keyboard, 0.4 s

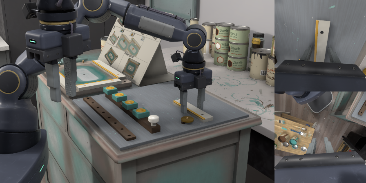R -141 243 657, -1 100 0, 62 0 78, 26. L 168 456 1085, 0 100 0, 89 0 46, 52. Base. Camera 480, 0 35 94, 100 1 0

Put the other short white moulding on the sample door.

L> x40
